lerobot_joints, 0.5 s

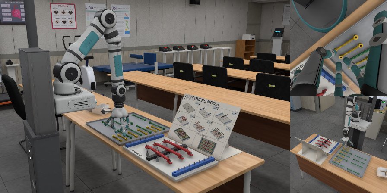R joints -5 35 141 1 4 -1, 359 25 795, 0 0 -100, 100 8 0, 28, tips 0 -22 147, 113 -37 129, 13 18 147, -13 18 146, -113 -37 129. Torso joints 712. Base. Camera -332 -1441 1404, 50 83 -24, 86 -51 -1
{"j1.pos": -4.6, "j2.pos": 34.7, "j3.pos": 141.3, "j4.pos": 0.6, "j5.pos": 4.1, "j6.pos": -0.7, "grip.pos": 17, "thumb_x.pos": 0.0, "thumb_y.pos": -21.6, "thumb_z.pos": 146.8, "index_x.pos": 112.6, "index_y.pos": -36.8, "index_z.pos": 129.2, "middle_x.pos": 12.9, "middle_y.pos": 17.6, "middle_z.pos": 146.8, "ring_x.pos": -12.7, "ring_y.pos": 17.9, "ring_z.pos": 146.5, "little_x.pos": -112.8, "little_y.pos": -36.6, "little_z.pos": 128.9, "t1.pos": 712.0, "forward.pos": 0.0, "left.pos": 0.0, "turn_left.pos": 0.0}

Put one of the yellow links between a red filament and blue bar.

{"j1.pos": -10.5, "j2.pos": 41.4, "j3.pos": 139.0, "j4.pos": 5.4, "j5.pos": -0.2, "j6.pos": 0.5, "grip.pos": 18, "thumb_x.pos": 0.0, "thumb_y.pos": -21.4, "thumb_z.pos": 146.9, "index_x.pos": 112.6, "index_y.pos": -36.9, "index_z.pos": 129.1, "middle_x.pos": 13.2, "middle_y.pos": 17.8, "middle_z.pos": 147.0, "ring_x.pos": -12.4, "ring_y.pos": 18.0, "ring_z.pos": 146.9, "little_x.pos": -112.3, "little_y.pos": -36.4, "little_z.pos": 128.7, "t1.pos": 712.1, "forward.pos": -0.1, "left.pos": -0.1, "turn_left.pos": 0.0}
